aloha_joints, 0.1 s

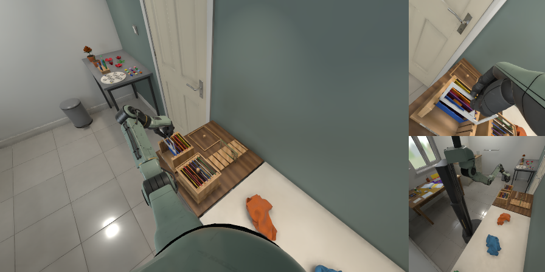R joints -48 45 66 -44 -103 64, 634 401 230, 3 -14 -99, 85 -52 10, 0, tips 19 47 148, 31 65 149, 8 64 150, -14 51 68. Torso joints 709. Base. Head 17 47. Camera 106 23 889, 65 19 -74, 29 -96 0
[-0.838, 0.783, 1.147, -0.771, -1.791, 1.122, 0.00, 0.019, 0.047, 0.148, 0.031, 0.065, 0.149, 0.008, 0.064, 0.150, -0.014, 0.051, 0.068, 0.709, 0.000, 0.000, 0.000, 0.292, 0.827]

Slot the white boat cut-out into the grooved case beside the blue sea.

[-0.837, 0.788, 1.127, -0.769, -1.780, 1.133, 0.00, 0.020, 0.057, 0.144, 0.029, 0.060, 0.148, 0.007, 0.058, 0.147, -0.013, 0.050, 0.068, 0.709, 0.000, 0.000, 0.000, 0.291, 0.827]
